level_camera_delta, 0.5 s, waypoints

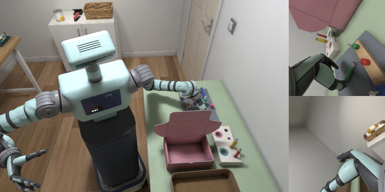R -320 535 232, 99 -10 10, 10 2 -99, 81, tips 13 -10 103, 18 89 104, 3 90 105. L 363 951 775, 37 91 20, -46 0 89, 25, tips 13 -13 105, 12 -66 105, 5 -36 62. Base. Camera 1804, -1 72 70, 100 2 0

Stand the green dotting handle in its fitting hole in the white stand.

R500500500 L500530499500500500486t500490500i500510500m500500500 B500500500
